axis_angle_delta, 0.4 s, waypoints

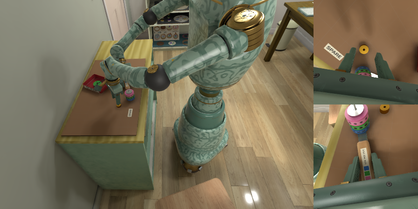R 502 -86 28, -12 69 -71, 99 16 0, 27. L 555 65 65, 11 0 -99, 42 -91 5, 45. Base. Camera 397 739 728, -6 -67 -74, -99 15 -6

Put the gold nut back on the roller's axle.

right position: 0.0 0.0 0.1; rotation: 0.96 0.26 -0.08 0.5; gripper: 0.0
left position: -0.2 0.0 -1.8; rotation: -0.05 0.63 0.77 9.7
base: 0.0 0.0 0.0
